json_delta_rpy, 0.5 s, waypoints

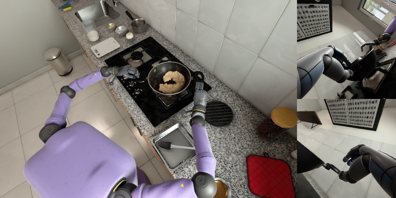R 749 -264 141, 87 30 -40, 37 14 92, 29, tips 17 19 105, 26 64 106, 7 64 106. L 662 104 126, 39 -72 -57, -27 50 -82, 8, tips 17 -26 105, 26 -49 106, 7 -49 106. Camera 201 -420 891, 39 39 -83, 57 -81 -12

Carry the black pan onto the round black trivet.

{"right": {"position": {"x": 50.0, "y": 22.1, "z": -18.2}, "rotation": {"roll": 2.7, "pitch": -7.3, "yaw": 1.1}, "grip": 0.41, "thumb": {"thumb_x": 0.1, "thumb_y": -3.7, "thumb_z": 0.1}, "index": {"index_x": 0.0, "index_y": 0.8, "index_z": -0.1}, "middle": {"middle_x": 0.0, "middle_y": 1.7, "middle_z": 0.4}}, "left": {"position": {"x": -0.9, "y": -2.9, "z": -1.2}, "rotation": {"roll": 0.0, "pitch": 0.2, "yaw": 0.2}, "grip": 0.00, "thumb": {"thumb_x": 3.7, "thumb_y": -33.2, "thumb_z": -16.5}, "index": {"index_x": 0.0, "index_y": 22.6, "index_z": -13.7}, "middle": {"middle_x": 0.0, "middle_y": 12.5, "middle_z": -5.9}}}
